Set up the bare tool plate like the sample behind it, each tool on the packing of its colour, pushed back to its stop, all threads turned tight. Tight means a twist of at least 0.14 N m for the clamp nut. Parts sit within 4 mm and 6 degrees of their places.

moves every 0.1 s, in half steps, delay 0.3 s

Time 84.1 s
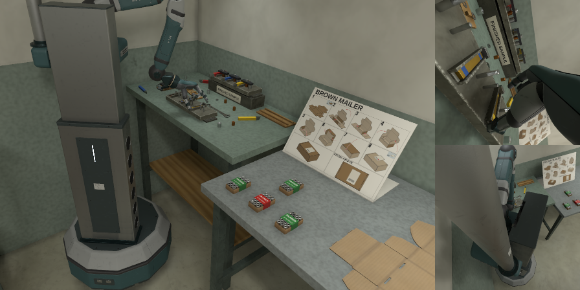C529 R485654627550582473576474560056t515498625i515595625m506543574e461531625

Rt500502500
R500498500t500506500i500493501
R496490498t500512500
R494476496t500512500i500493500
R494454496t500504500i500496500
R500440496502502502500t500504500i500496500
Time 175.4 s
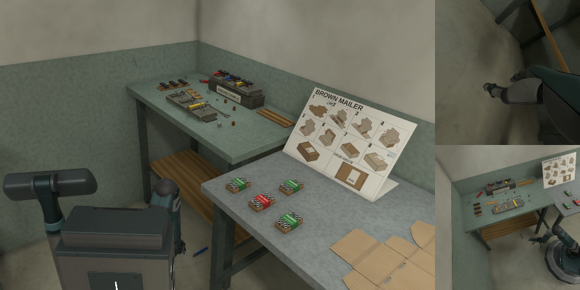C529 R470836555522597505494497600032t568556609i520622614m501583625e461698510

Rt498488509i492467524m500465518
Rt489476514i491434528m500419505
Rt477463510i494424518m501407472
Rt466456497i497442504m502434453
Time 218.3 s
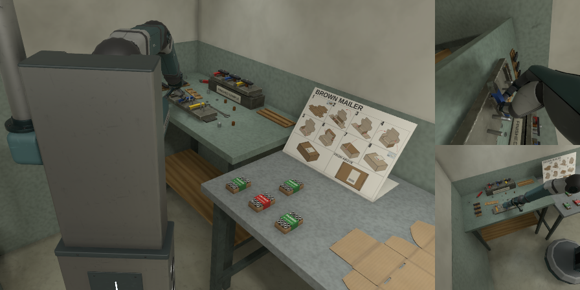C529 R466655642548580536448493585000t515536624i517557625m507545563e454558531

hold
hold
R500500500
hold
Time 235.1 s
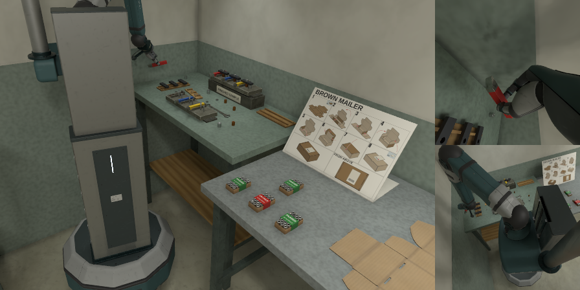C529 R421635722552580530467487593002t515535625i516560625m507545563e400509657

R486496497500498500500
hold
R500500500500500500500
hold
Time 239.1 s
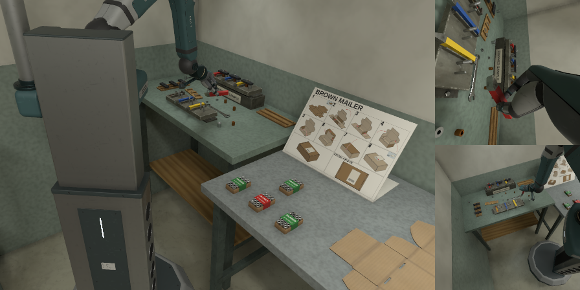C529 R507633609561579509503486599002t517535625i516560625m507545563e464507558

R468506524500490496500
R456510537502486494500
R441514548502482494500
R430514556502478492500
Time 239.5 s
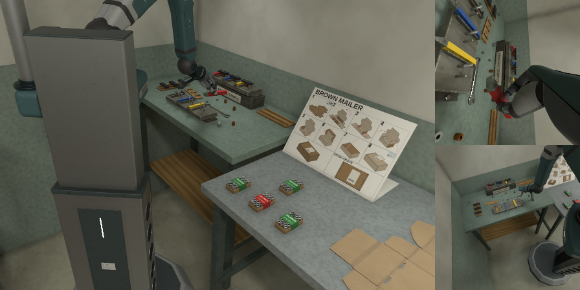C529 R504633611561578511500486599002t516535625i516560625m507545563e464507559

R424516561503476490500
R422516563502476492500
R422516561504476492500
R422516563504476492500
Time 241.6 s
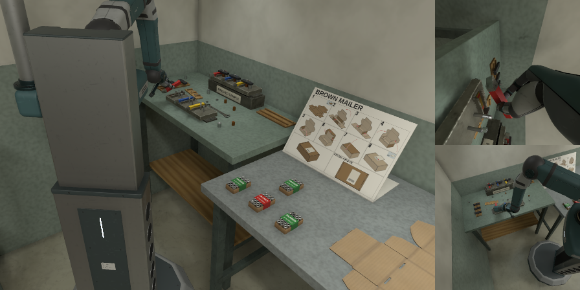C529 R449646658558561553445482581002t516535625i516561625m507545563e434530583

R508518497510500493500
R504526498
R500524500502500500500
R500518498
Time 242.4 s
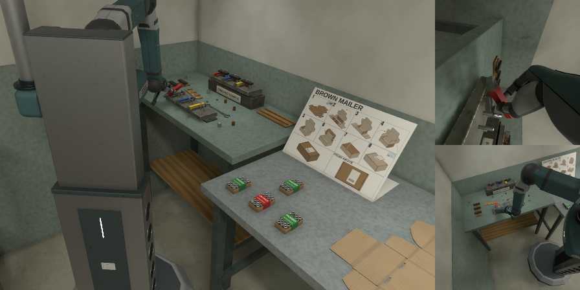C529 R451651658561554558443479580002t516535625i516560625m507545563e435539585

R498502502482498499500
R498502506474498500500
R498502506474498502500
R498504506476498502500
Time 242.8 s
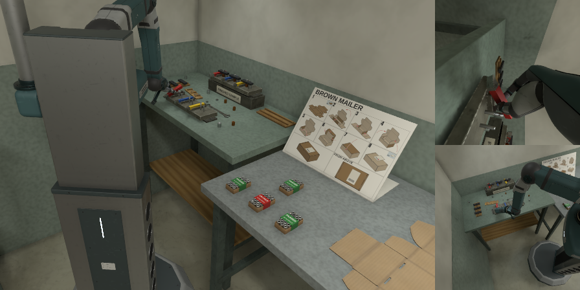C529 R451652658561557555443483580002t516535625i516561625m507545563e435538585

R498508504
R498508504
R498510502498500500500
R498510502t502517494
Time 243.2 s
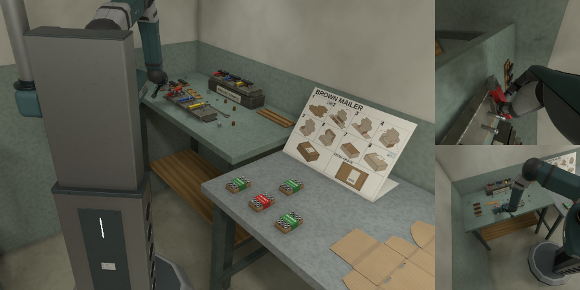C529 R451653659560567545442497581002t516535625i516561625m507545563e434533584

R502508502
R506506504502500498500
R510504507
R511504509502500498500
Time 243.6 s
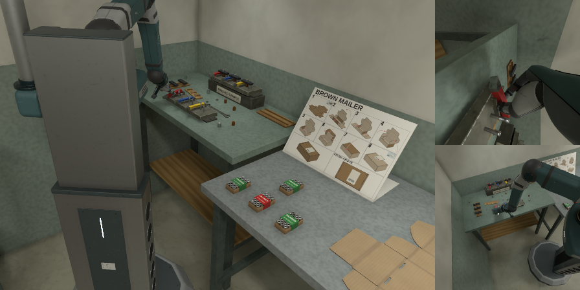C529 R451655659559567544442498581002t515535625i516560625m507545563e434534584

hold
hold
hold
R500500500 B500500500
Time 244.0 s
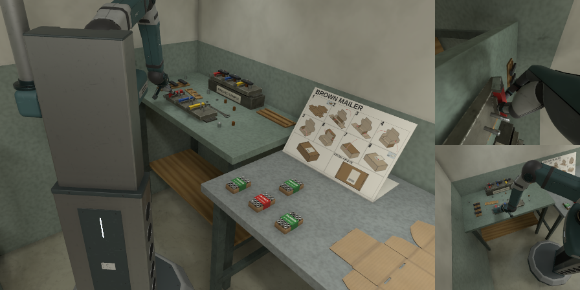C529 R452656660560566545442498581002t515535625i516560625m507545563e435536585

hold
hold
hold
Rt504517494
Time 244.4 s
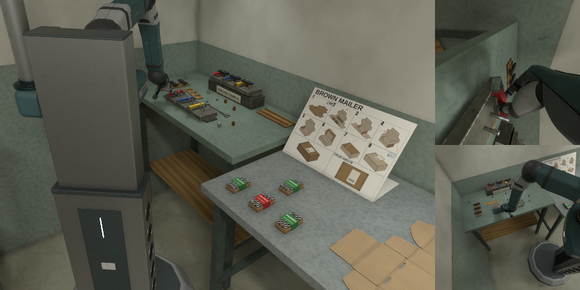C529 R452655660560566545442498581002t515535625i516560625m507545563e434536585

R500500500
hold
hold
hold
Rt503514496i501487496
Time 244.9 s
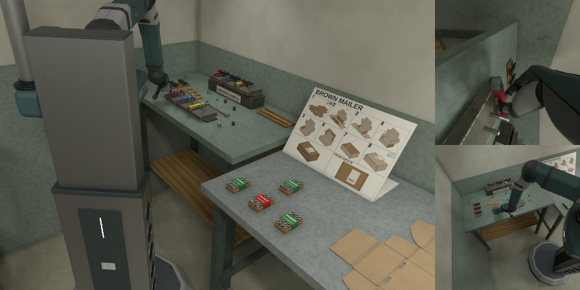C529 R452655660560566545442498581002t515535625i516560625m507545563e434535585

R504502502t501505499i500495499
R506504502t500499500i500501500
Rt500497500i500503500
Rt500495500i500505500
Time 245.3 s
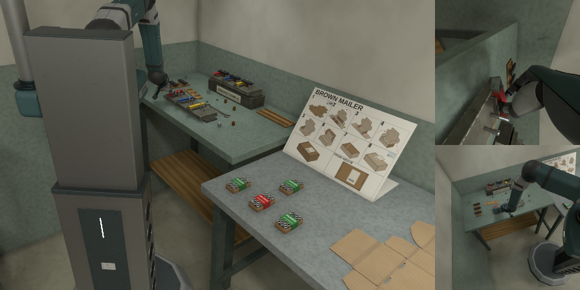C529 R452655660560566545442498581003t515535625i516560625m507545563e434535584

Rt500483499i500516499m500500502
Rt501477499i500522499m500499507
Rt501482499i500516499m500499509
Rt500491499i500504500m500499507
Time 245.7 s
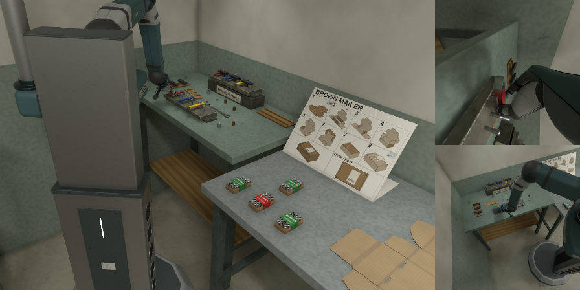C529 R452656660560566545442498581009t515531625i516565626m507545563e435536585

Rt499500500m500500505
Rt500503501
hold
R500498500t500502500
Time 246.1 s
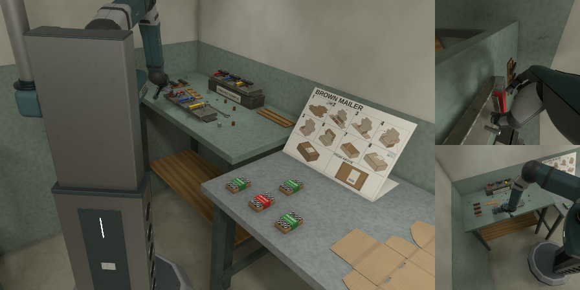C529 R452656660560566545442498581036t516512624i516581625m507543572e435536585

R500490500m500500501
R500478500
R502458496
R507442490500504504500
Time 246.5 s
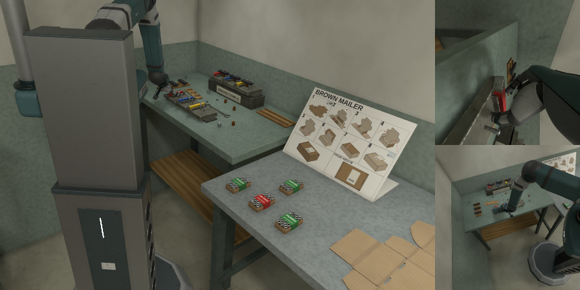C529 R452656660560566545442498581032t515515625i516580625m507543574e435536585

R524444475497512512500
R543458457495520518500
R552476445495526522500
R554490443495528524500
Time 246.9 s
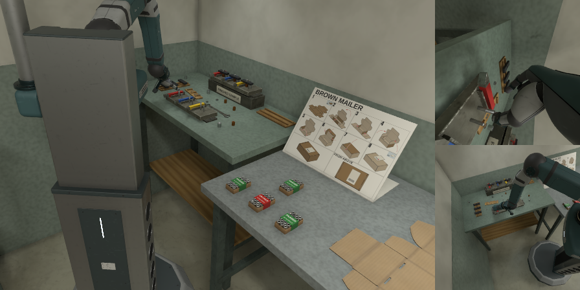C529 R453646659560567544444497582032t515515624i516580625m507543574e435528582

R554496443495528524500
R554498445497528522500
R556498445497530522500
R556498445497530522500
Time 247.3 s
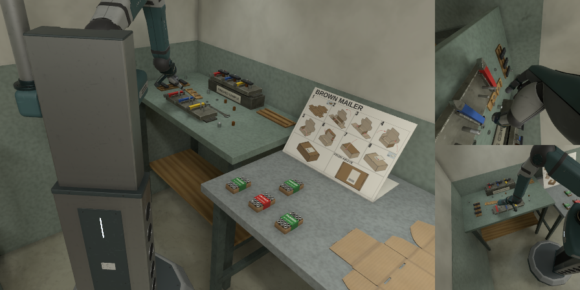C529 R463642647555578530461492592032t515515624i516580625m507543574e440518577

R553496447497530520500
R552498445499530520500
R552498445499530520500
R551498447499530518500
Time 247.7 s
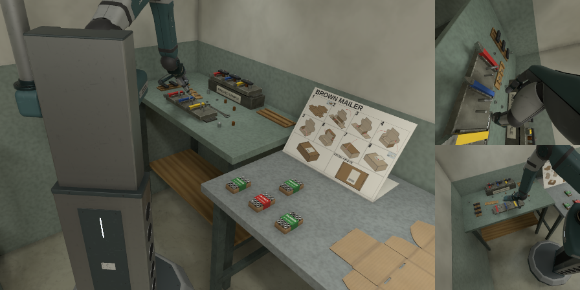C529 R474642635547587517483490598032t515515624i516580625m507543574e447514573

R551498447499530518500
R551498449499532518500
R549500449501532518500
R549500447501532518500
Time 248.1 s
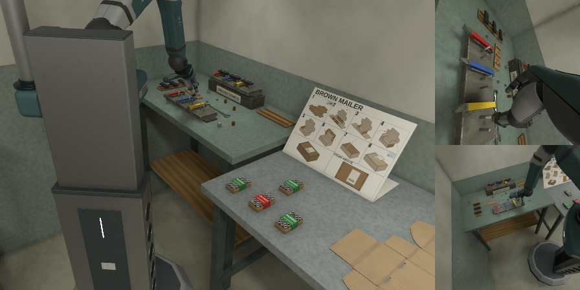C529 R484642623536593507507490599032t515515624i516580625m507543574e454510568

R551498447501532516500
R549498449501532516500
R549498449501532516500
R547500447501532516500
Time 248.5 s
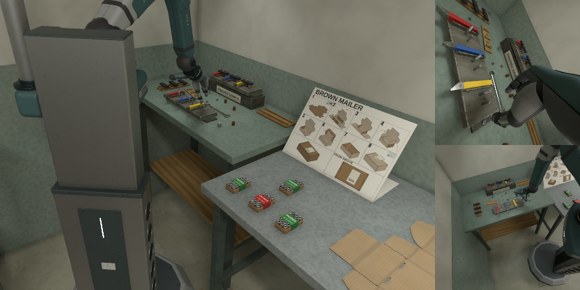C529 R493642612524597501531492595032t515515624i516580625m507543574e460508562

R547502447503532516500
R547506449503532514500
R541522454503528512500
R534540462501522510500
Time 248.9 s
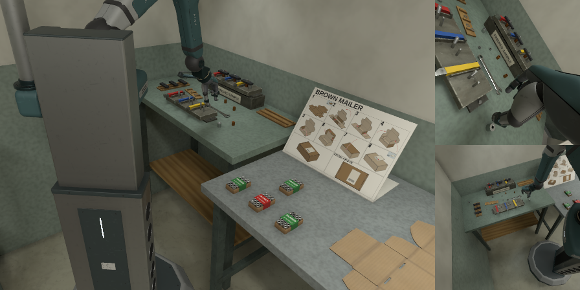C529 R503642602511599498554496584032t515515624i516580625m507543574e466506556

R521548477500514506500
R511548491500506502500
R502538496
R500526498
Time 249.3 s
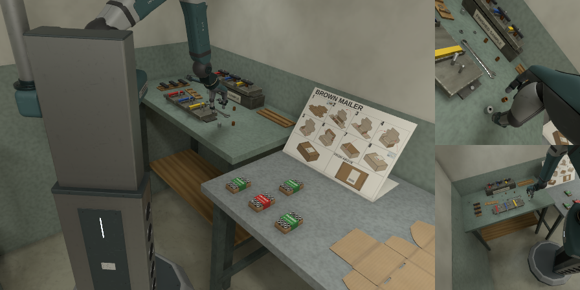C529 R510647593502600498569500572032t515515624i516580625m507543574e473509553

R500514498
hold
R500500500
hold
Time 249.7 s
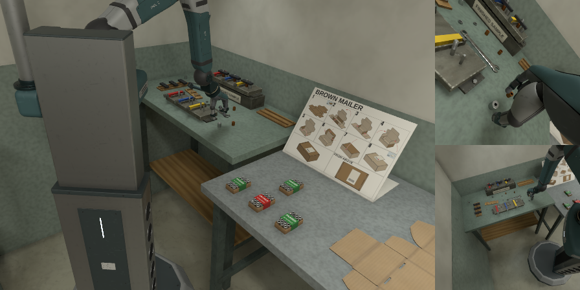C529 R510655592502600498570500572032t515515624i516580625m507543574e476516555

R500502500t500504500i500496500
R502510502t500511500i500489500
R504520504t500504500i500495500
R504528504t500504500i500496500m500500499
R504534502500502500500t500501500i500498500m499500500
R502530502t500503500i500496500
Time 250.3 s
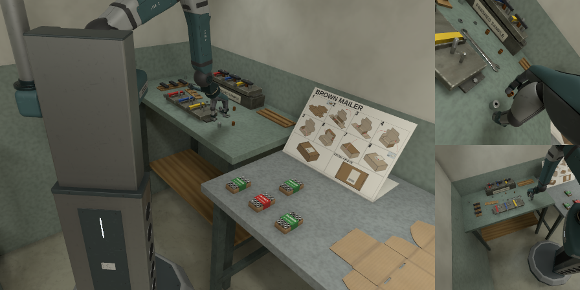C529 R511656593502600498570500572026t515518624i516575625m507543574e477518555

R500522500t500504500
R500510500500500500500t500503500
Rt500509498i500492498m501500498
Rt500501500i500499500m501500500
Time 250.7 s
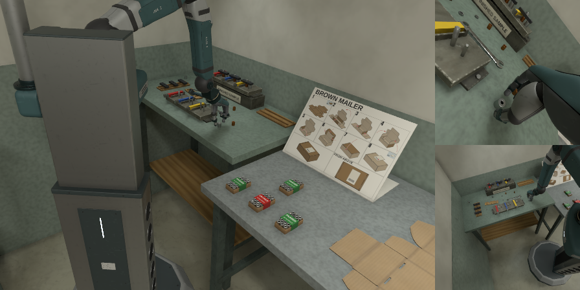C529 R511662593501600498570500571020t515522624i516571625m506543574e479524557

Rt500506499i500494499m500500499
Rt500498501i500502501m500500501
Rt500501501i499500501
Rt500502501i500499501
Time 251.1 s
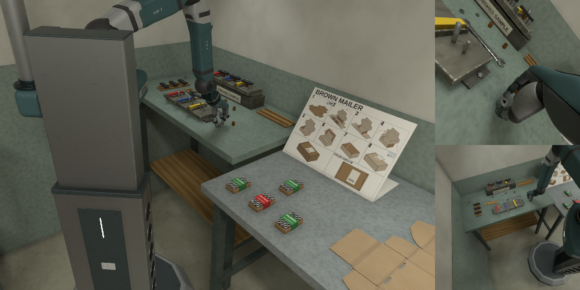C529 R511664593501600498570500571010t515529623i516565624m506543573e479525558

Rt500504500i500496500
Rt500505500i500494500
Rt500505500i500495500
Rt499500500i500499500
Rt500504498i501496498
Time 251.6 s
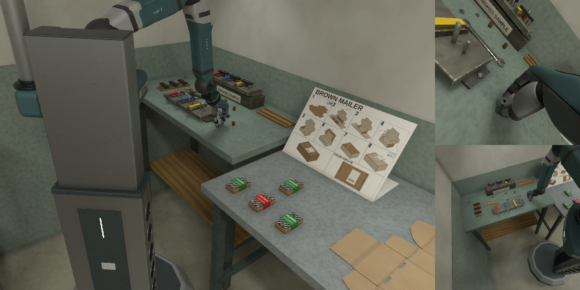C529 R511664593501600498570500571007t515531624i516564625m506543574e479525558

Rt501509497i502491497m500500497
Rt501512496i501489496
R500490500i501490497m500500497
R500476500m500500497
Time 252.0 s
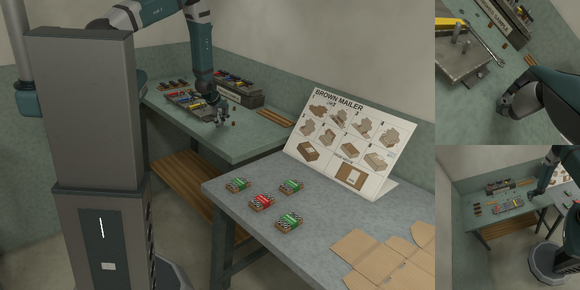C529 R511664593501600498570500571005t515532624i516562625m506543574e479525558

R500456500m500500497
R498438502m500500497
R487426513500496500500t502510497i502490497m500500497
R472424532500490500500
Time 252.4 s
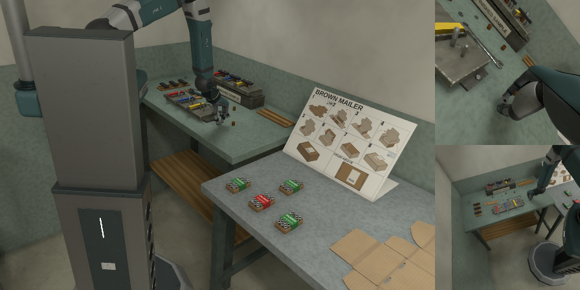C529 R511660593501600499570500571004t515533624i516561625m507543570e479523557

R454448555500484500500m500500497
R441474572500478500500
R435492580500476500500
R433498582500478500500m500501498
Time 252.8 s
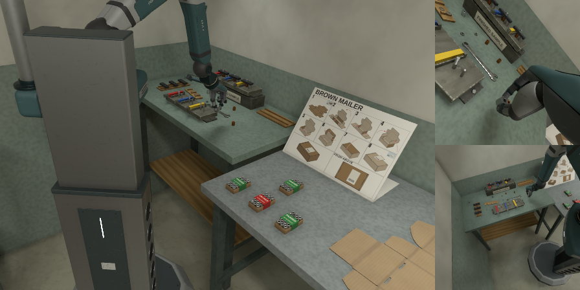C529 R508645598502600499567500574004t515533624i516561625m507544567e472510554

R431500584502478500500
R429500584502478498500
R429500584502478498500
R431500584500478500500
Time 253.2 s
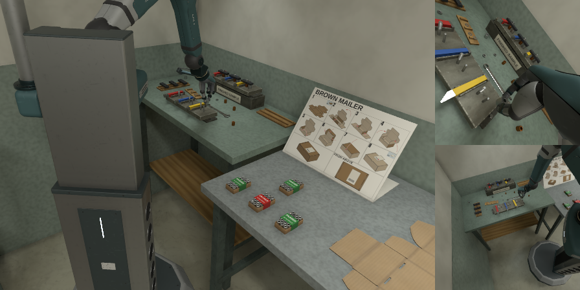C529 R494643614502600499554500584004t515533624i516561625m507544564e463509560

R431500582500480500500
R431500580502482500500
R437500572502484500500
R444500567502484500500
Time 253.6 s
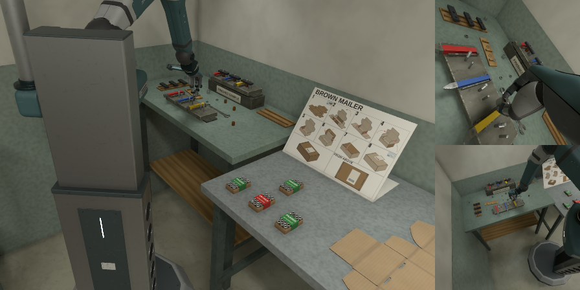C529 R480643632503600500539499592004t515534624i516561625m507545563e455512568

R452500555500488500500
R461498544502490500500
R472498530502494500500
R483500519500496500500
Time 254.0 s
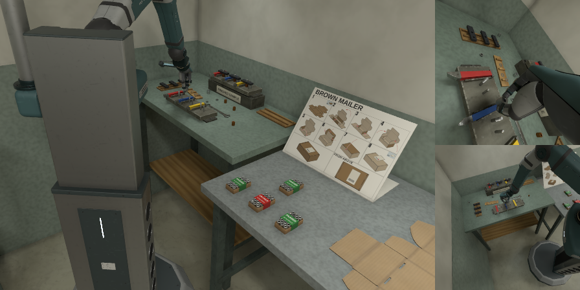C529 R468644647504600500528498596004t515534624i516561625m507545563e447516574

R491500511500498500500
hold
R498500500
hold
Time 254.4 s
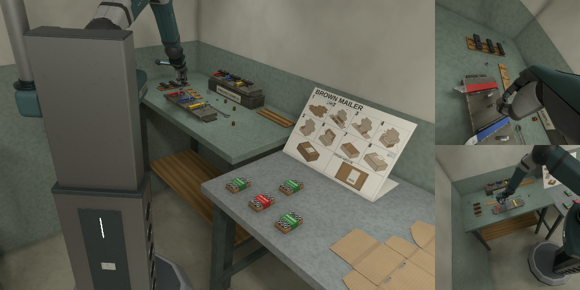C529 R463644653504600501524498597004t515534624i516561625m507545563e444518576

hold
R500506498504498496500
R502516496508496495500
R500530496
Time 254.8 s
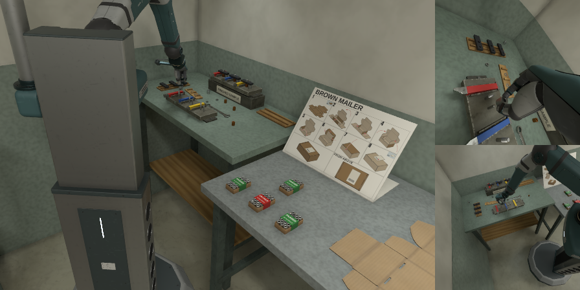C529 R463644653504600501524498597004t515534624i516561625m507545563e444518576

R500540498
R500540500
R500534500
R500526498
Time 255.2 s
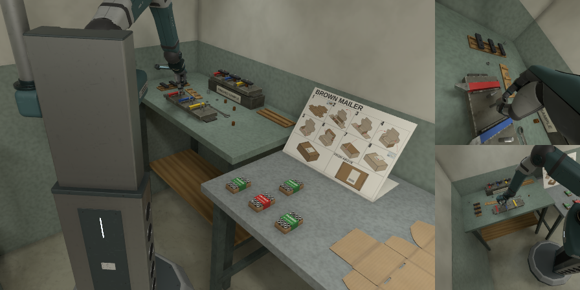C529 R463648652506600505522494597004t515534624i516561625m507545563e444521577

R500518498t503509498
hold
hold
R498500498
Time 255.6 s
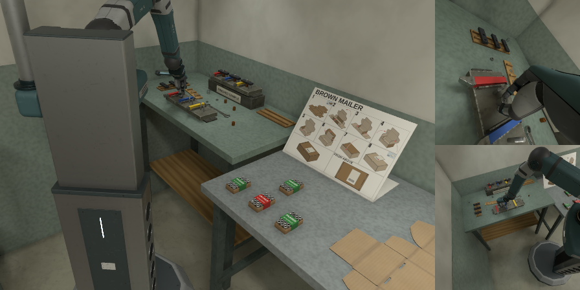C529 R463655653506600505522494597004t515534624i516561625m507545563e445527579

hold
Rt502507498i501491497
Rt501502499i500496499
Rt500499500i500501500
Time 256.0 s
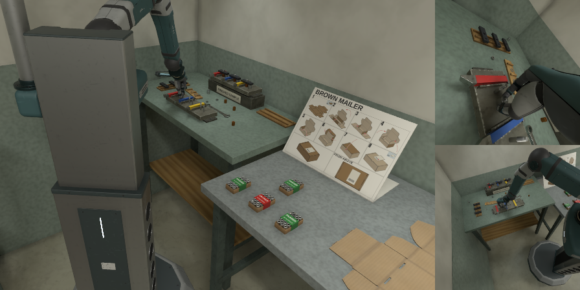C529 R463656653506600505522494597003t516535624i516562625m507545563e445528580

Rt500497500i500503500
Rt500495500i500504500
Rt500483501i500515500m500499504
Rm500499507
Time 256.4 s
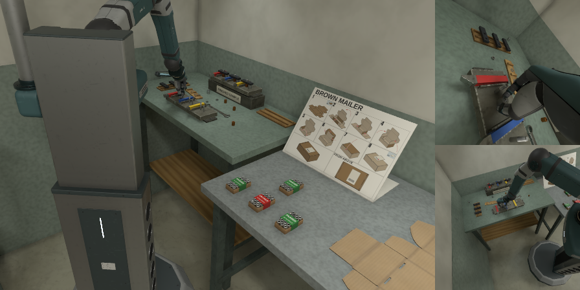C529 R463656653506600505522494597005t516534624i516564626m507545563e445528580

Ri500509499m500498507
Ri500502500m499500506
Rm499500504
Rm500501503
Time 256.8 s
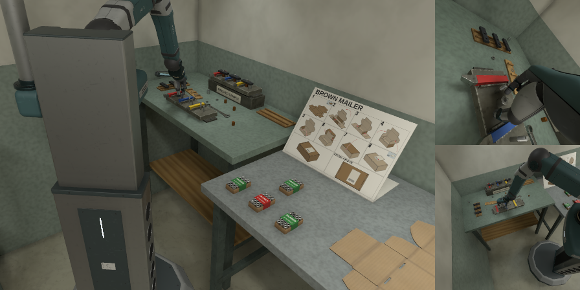C529 R463656652506600505522494597026t515519625i516577626m507543568e445528580

hold
hold
hold
R500498500
R500490500
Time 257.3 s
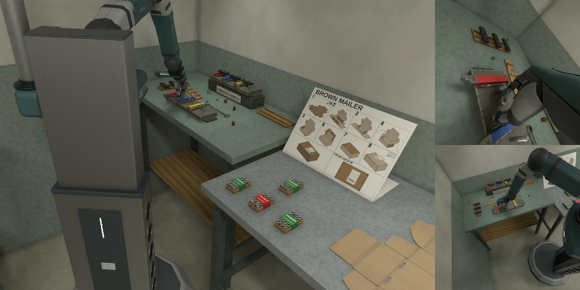C529 R463656652506600505522494597029t515516625i516578626m506544574e445528580

R502478500
R504458496500502500500
R511444491502504502500
R534450470502514506500
R559466450501526510500
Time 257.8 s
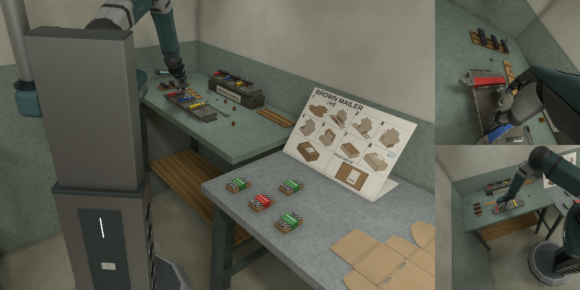C529 R463652652506600505522494597029t515516625i516578626m507544574e445526579

R576486439503532510500
R580502435505532510500
R580508435505534510500
R580508433505534512500
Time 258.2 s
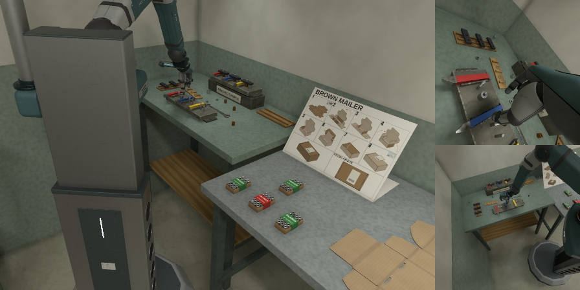C529 R471643645502600506535494593029t515516625i516578626m507544574e447516574

R578508433505534510500
R578508433505534510500
R578508433505534510500
R578508435505534510500
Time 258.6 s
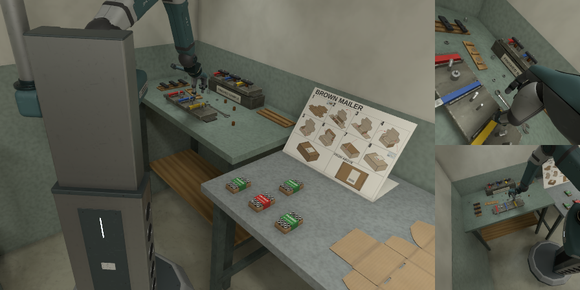C529 R488644632496599511558494581029t515516625i516578626m507544574e457514568

R578508433505534508500
R576508433507534508500
R576508435507534508500
R574508435507534508500
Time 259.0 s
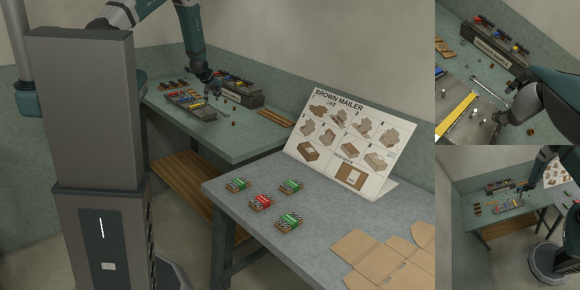C529 R503646618492598517577496564029t515516625i516578626m507544574e466514563

R570510438508532506500
R562516446508526504500
R545526461504520504500
R528534474502512502500
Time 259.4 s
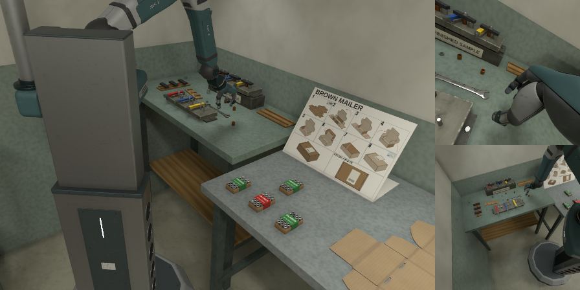C529 R519648605490596525591498542029t515516625i516578626m507544574e475516556

R515532487502506500500
R506524494500502500500
R502514498
hold
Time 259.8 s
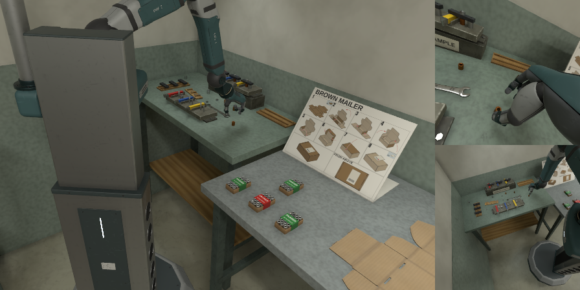C529 R527654598491595529595500530029t515516625i516578626m507544574e482521552

hold
hold
R498510500t500511500i500489500
R500520500t500504499i500496499
R500528500t500504500i500496500
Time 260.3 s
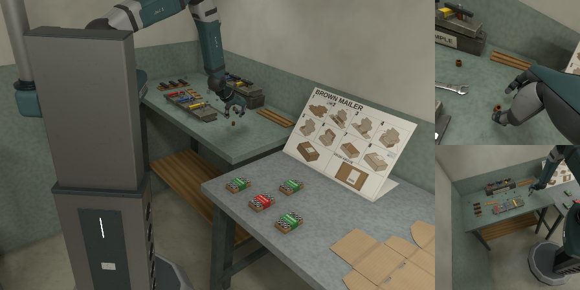C529 R527656598491595529595500530029t515516625i516578626m507544574e483524552

R500530500t500505500i500495500
R500526500t500504500i500496500
R500518502t500505500i500495500
R500510500t500504499i500495499
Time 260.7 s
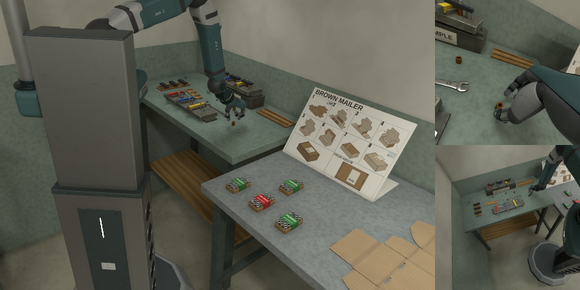C529 R527660598491595529595500530021t516522624i516572625m507544574e484527553

Rt499500500i499499500
Rt499500500
hold
Rt500505500i500495500
